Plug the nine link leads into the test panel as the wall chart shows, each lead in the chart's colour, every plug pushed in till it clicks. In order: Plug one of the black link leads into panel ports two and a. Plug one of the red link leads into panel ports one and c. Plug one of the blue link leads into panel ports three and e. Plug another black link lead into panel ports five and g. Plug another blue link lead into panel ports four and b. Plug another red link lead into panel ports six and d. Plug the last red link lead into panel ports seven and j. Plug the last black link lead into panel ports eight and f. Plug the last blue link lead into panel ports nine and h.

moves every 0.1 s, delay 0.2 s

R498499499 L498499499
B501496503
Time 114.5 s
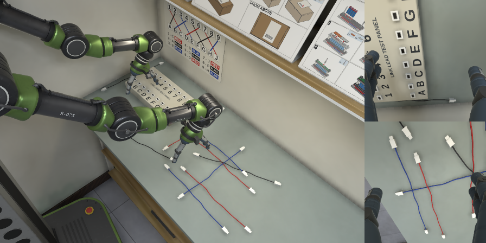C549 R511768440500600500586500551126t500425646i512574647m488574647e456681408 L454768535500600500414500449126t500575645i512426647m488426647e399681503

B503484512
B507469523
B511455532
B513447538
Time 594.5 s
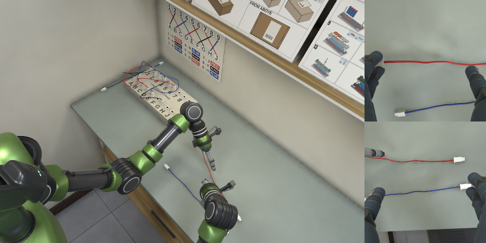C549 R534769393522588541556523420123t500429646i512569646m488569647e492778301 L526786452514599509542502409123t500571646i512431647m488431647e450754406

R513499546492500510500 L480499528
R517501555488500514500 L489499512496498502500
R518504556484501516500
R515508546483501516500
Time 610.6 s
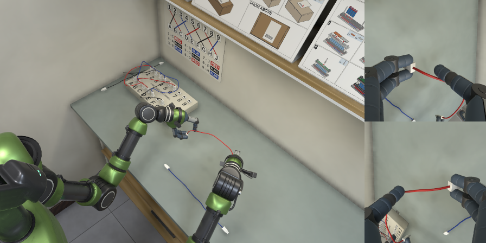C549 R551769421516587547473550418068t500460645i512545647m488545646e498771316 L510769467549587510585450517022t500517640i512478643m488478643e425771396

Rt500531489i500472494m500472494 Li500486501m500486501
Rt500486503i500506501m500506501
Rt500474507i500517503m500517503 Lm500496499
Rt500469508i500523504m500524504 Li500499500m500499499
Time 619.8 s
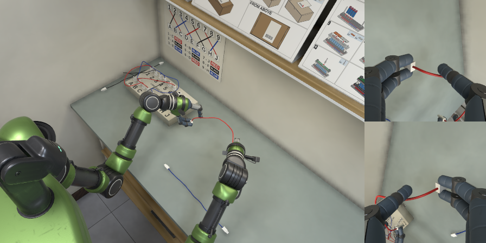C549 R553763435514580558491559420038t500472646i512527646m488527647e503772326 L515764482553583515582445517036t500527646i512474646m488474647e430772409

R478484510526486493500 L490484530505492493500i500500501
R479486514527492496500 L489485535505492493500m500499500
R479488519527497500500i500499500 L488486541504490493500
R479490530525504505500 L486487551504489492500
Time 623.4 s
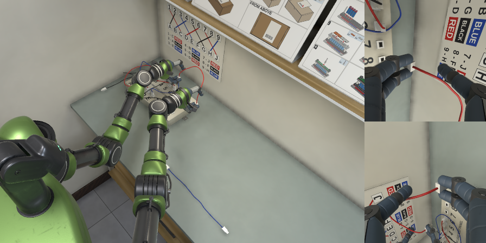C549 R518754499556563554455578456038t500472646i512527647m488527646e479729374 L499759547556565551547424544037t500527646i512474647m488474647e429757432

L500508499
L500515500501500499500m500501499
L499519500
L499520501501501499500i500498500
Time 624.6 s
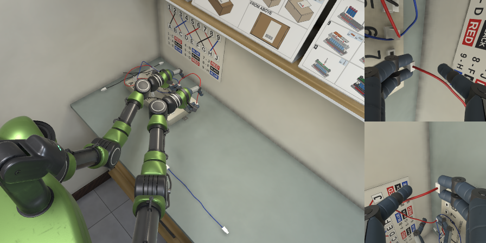C549 R519754499556563554455578456038t500472646i512527647m488527647e479729374 L499774549559562551546422542037t500527646i512473646m488474647e428758431

L500505498
L500503498
hold
Ri500500501 Lm500500499
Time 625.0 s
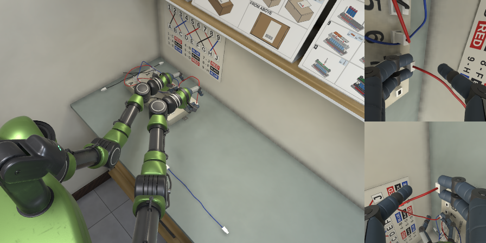C549 R518754499556563554455578456038t500472646i512527647m488527647e479729374 L499778549559561552545421542037t500527646i512474647m488474647e427758431

Li500500499
hold
Ri500499500m500499500
Ri500499499 Lm500500501
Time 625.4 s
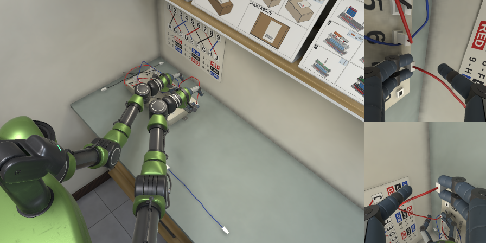C549 R518754499556563554455578456038t500472646i512527647m488527647e479729374 L499779549559561552545421542036t500527646i512474647m488474646e427758431

hold
L500497498
hold
Rm500501500
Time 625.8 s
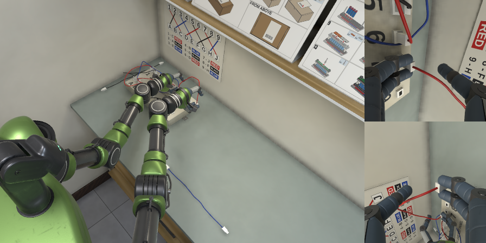C549 R518754499556563554455578456038t500472646i512527647m488527647e479729374 L499779549559561552545421542037t500527646i512474646m488474646e427758431

hold
Li500500501
hold
hold
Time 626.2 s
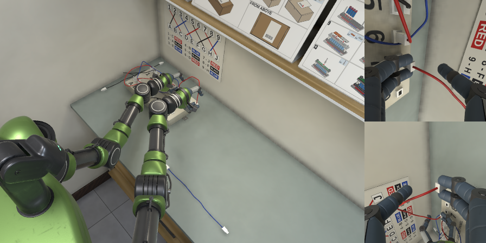C549 R518754499556563554455578456038t500472646i512527647m488527647e479729374 L499779549559561552545421542037t500527646i512474646m488474647e428758431

hold
Rm500501499
Li500501500
L500499497
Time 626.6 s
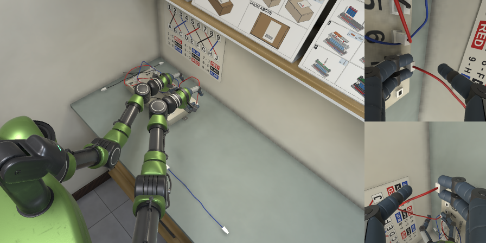C549 R518754499556563554455578456038t500472646i512527647m488527647e479729374 L499779549559561552545421542037t500527646i512473647m488474647e427758431

Ri500500499 L500500497
L500501497
Rm500500501 L499502498i500500499
L499503498m500499500
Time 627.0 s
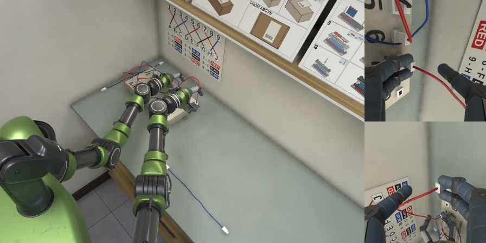C549 R518754499556563554455578456038t500472646i512527646m488527646e479729374 L499779549559561552545421542036t500527646i512474647m488474647e427758431

Ri500499500 L499503498
L499503498
L499503498m500499500
Ri500499501
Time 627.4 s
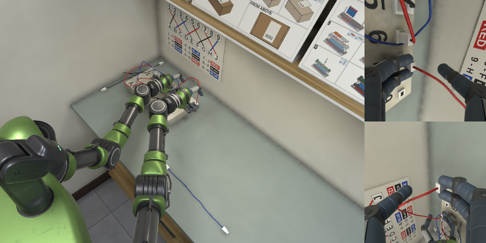C549 R518754499556563554455578456038t500472646i512527646m488527647e479729374 L499780549560561552545421542036t500527646i512474646m488474647e427758431

Lm500498500
hold
Li500498501m500496501
hold
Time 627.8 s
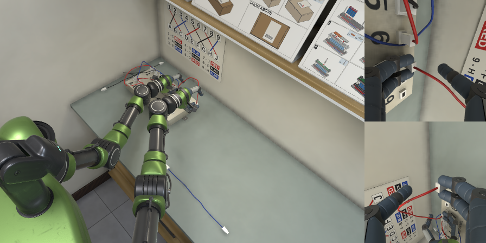C549 R518754499556563554455578456038t500472646i512527647m488527647e479729374 L498781549559561552545421541035t500527646i512475646m488476646e427758431

Lt500481499
Rm500501500 Lt500475495
Lt500475494
Lt500479492
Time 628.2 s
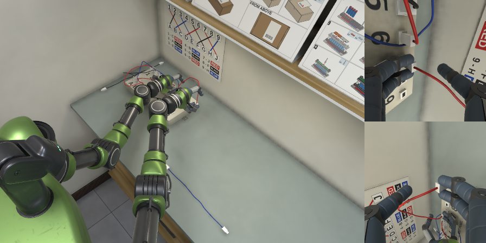C549 R518754499556563554455578456038t500472646i512527647m488527647e479729374 L498781549559561552545421542032t500524646i512475646m488476646e427758431

Ri500499499
hold
Lm500498501
hold
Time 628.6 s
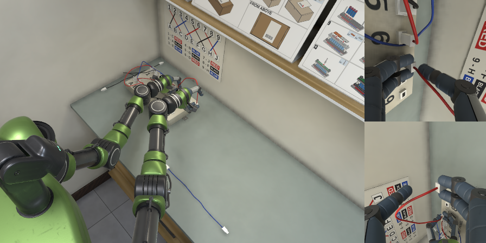C549 R518754499556563554455578456038t500472646i512527647m488527647e479729374 L498781549559561552545421542005t500497639i512475646m488475646e427758431

hold
hold
L501504499
L501507498
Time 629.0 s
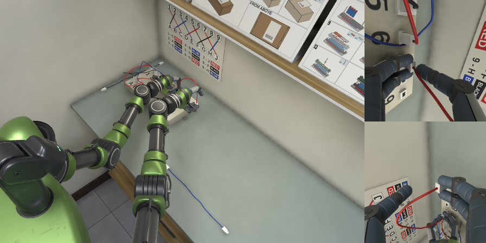C549 R518754499556563554455578456038t500472646i512527646m488527647e479729374 L498781549559562552545421542004t500495638i512474646m488475646e427758431

L501510498
L501512498
R501499499 L501514498
L501516498
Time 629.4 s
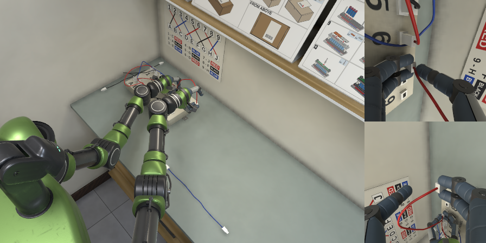C549 R518754499556563554455578456038t500472646i512527646m488527647e479728374 L498781549559561552545421541003t500495638i512475646m488476646e427758431

hold
Ri500500501 L501512498
hold
hold
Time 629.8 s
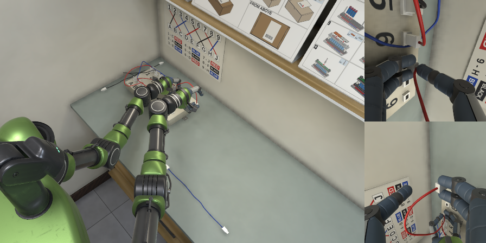C549 R519753499556563554455578456038t500472646i512527646m488527647e479728375 L498783549560561552545421541001t500496639i512479645m488478645e427758431

Ri500499500
hold
Ri500499499 L501506498t500534507i500496502m500496502
L501500498t500545507i500486503m500486502
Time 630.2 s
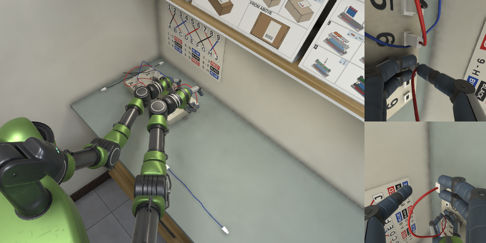C549 R519753499556563554455578456038t500472646i512527647m488527647e479728375 L498783549560561552545421541000t500497639i512479645m488479645e428758432

L501496498t500557503i500473502m500474502
L500494497t500538499i500458500m500459500
L498497496t500518499i500455497m500456497
L497499494t500503500i500460495m500461495
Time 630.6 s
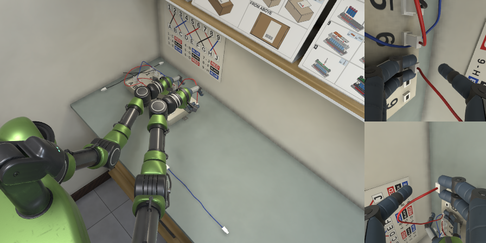C549 R519754499556563554455578456038t500472646i512527647m488527647e479728375 L499783549559561552545421542043t500536646i512477646m488476646e428758431

L496503494499501500500t500498501
L496503494i500478497m500479497
L495503494
Rm500500499 L495500494m500484498
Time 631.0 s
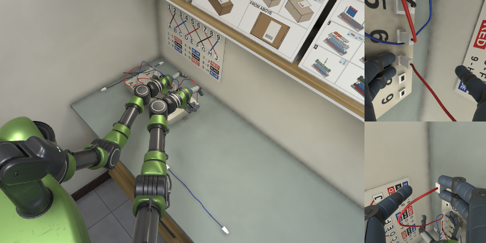C549 R519753499556563554455578456038t500472646i512527647m488527647e479728375 L499780548560561552545421541089t500554645i512448646m488448645e427759431

Rm500500499 L495494494t500499500i500485497m500486498
Rm500501500 L496486495i500486498m500488498
Rm500500501 L497479496i500490498m500491498
L499473497i500495499m500497499
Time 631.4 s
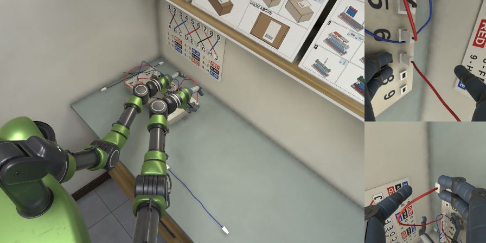C549 R519754499556563554455578456038t500472646i512527646m488527646e479728375 L497779547560561551546421541093t500553645i512443646m488442646e426760430

L500475497i500509502m500510502
L500483497i500514502m500514502
Rm500501500 L500491498i500514502m500513502
Li500509501
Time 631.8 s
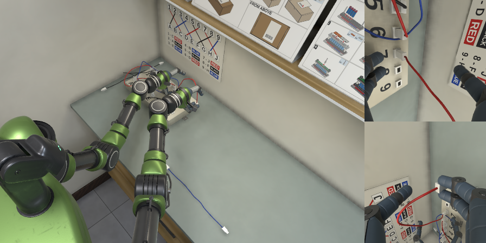C549 R519754499556563554455578456038t500472646i512527646m488526647e479729374 L496772547560562551546421542100t500552645i512435644m488436644e426760429

hold
hold
hold
R500503491501500500500 L494492486502504501500
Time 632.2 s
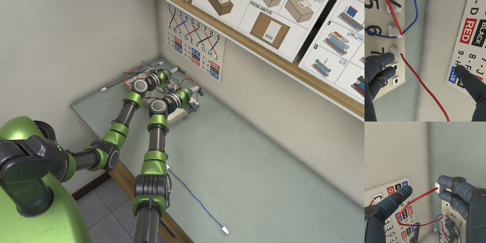C549 R519754499556563554455578456038t500472646i512527646m488527647e479728374 L497770547560562551546421542087t500552645i512448646m488448646e426760429

R499508485502500500500 L489485474504509503500
R499515478503500500500i500500501 L491481460504518508500
R498517474 L498480453502526512500
R498519474 L508483451498532516500
R499519475500500500500 L516487452495534518500
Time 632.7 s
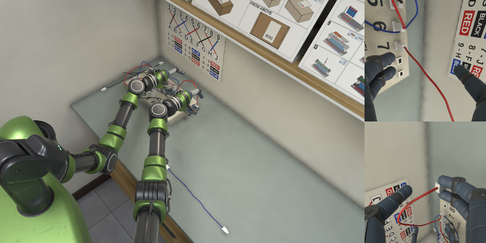C549 R519756496556562555455578457038t500472646i512527647m488527647e479735371 L494767540562562548551422535087t500552645i512448646m488448646e424763427

R499519477499500500500 L521490452493535519500
R499519478498500500500 L522491451492534520500
R498518479498500500500i500500499 L518491453494530518500
R498515481 L513490458496524514500
